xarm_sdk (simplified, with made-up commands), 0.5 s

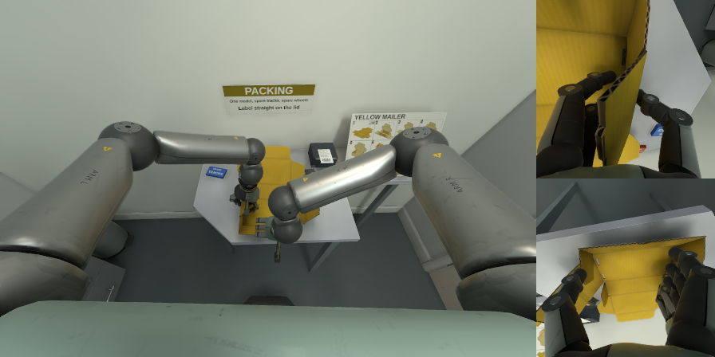R 404 -23 903, 37 7 -93, 0 100 8, 111, tips 0 -65 145, 23 64 147, 0 63 147, -23 63 147. L 520 106 869, 6 19 -98, 1 98 19, 0, tips 0 18 141, 23 -21 148, 0 3 143, -23 -21 148. Base. Head 1 53. Camera 128 0 1563, 60 1 -80, 2 -100 0
right.set_servo_cartesian([403.7, -22.8, 903.1, 175.0, 21.7, 178.1])
right.set_gripper_position(749)
right.move_thumb(0.0, -65.4, 145.4)
right.move_index(23.0, 64.3, 147.1)
right.move_middle(0.0, 63.5, 146.9)
right.move_ring(-23.0, 63.4, 146.8)
left.set_servo_cartesian([519.9, 106.0, 868.6, 169.0, 3.4, 178.7])
left.set_gripper_position(0)
left.move_thumb(0.0, 18.2, 141.4)
left.move_index(23.0, -21.5, 148.0)
left.move_middle(0.0, 2.9, 142.6)
left.move_ring(-23.0, -20.5, 148.1)
base.move(0.0, 0.0, 0.0)
head.move(1.2, 52.7)

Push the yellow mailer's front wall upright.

right.set_servo_cartesian([365.2, 16.0, 836.8, 175.4, 21.4, 178.1])
right.set_gripper_position(754)
right.move_thumb(0.0, -65.5, 146.1)
right.move_index(23.0, 64.1, 147.2)
right.move_middle(0.0, 63.8, 146.8)
right.move_ring(-23.0, 63.7, 146.7)
left.set_servo_cartesian([518.9, 108.0, 861.6, 169.2, 3.1, 178.8])
left.move_thumb(0.0, 6.8, 136.4)
left.move_index(23.0, -21.6, 148.0)
left.move_middle(0.0, 11.2, 139.8)
left.move_ring(-23.0, -20.9, 148.2)
